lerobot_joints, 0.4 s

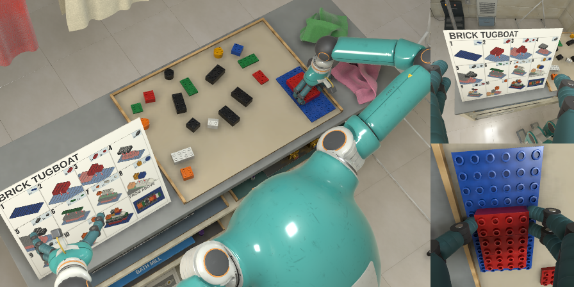R joints 86 123 -81 126 102 -63 -57, 332 -451 35, 2 2 -100, 17 99 2, 57, tips 0 -37 144, 12 37 146, -12 37 146. L joints 134 147 -66 118 -47 77 -96, 326 428 379, 73 -37 -58, -38 -92 11, 126, tips 0 75 145, 12 -74 147, -12 -74 147. Torso joints 397. Base. Camera -225 591 1720, 32 -36 -87, -68 -73 5
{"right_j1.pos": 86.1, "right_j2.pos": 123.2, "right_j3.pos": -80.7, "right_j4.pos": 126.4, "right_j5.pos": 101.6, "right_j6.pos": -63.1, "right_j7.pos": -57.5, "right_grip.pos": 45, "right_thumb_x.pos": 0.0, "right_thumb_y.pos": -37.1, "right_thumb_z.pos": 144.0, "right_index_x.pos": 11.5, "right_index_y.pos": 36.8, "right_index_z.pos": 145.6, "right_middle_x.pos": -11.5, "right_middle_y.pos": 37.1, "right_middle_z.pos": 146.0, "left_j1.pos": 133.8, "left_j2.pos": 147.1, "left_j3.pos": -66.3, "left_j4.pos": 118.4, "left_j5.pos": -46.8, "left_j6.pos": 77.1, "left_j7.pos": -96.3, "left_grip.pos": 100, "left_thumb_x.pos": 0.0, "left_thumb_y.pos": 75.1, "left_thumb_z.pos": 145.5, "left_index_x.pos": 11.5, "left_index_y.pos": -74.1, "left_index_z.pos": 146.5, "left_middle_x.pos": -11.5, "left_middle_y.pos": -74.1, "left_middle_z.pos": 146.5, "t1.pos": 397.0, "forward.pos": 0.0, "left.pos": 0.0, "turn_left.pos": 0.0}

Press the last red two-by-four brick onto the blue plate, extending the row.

{"right_j1.pos": 86.3, "right_j2.pos": 123.8, "right_j3.pos": -79.9, "right_j4.pos": 126.6, "right_j5.pos": 102.6, "right_j6.pos": -64.1, "right_j7.pos": -57.9, "right_grip.pos": 35, "right_thumb_x.pos": 0.0, "right_thumb_y.pos": -36.4, "right_thumb_z.pos": 144.0, "right_index_x.pos": 11.5, "right_index_y.pos": 36.5, "right_index_z.pos": 146.4, "right_middle_x.pos": -11.5, "right_middle_y.pos": 36.8, "right_middle_z.pos": 146.8, "left_j1.pos": 133.8, "left_j2.pos": 147.0, "left_j3.pos": -65.9, "left_j4.pos": 118.3, "left_j5.pos": -46.7, "left_j6.pos": 77.3, "left_j7.pos": -96.2, "left_grip.pos": 100, "left_thumb_x.pos": 0.0, "left_thumb_y.pos": 75.1, "left_thumb_z.pos": 145.4, "left_index_x.pos": 11.5, "left_index_y.pos": -74.1, "left_index_z.pos": 146.5, "left_middle_x.pos": -11.5, "left_middle_y.pos": -74.1, "left_middle_z.pos": 146.5, "t1.pos": 396.1, "forward.pos": 0.1, "left.pos": -0.2, "turn_left.pos": 0.0}
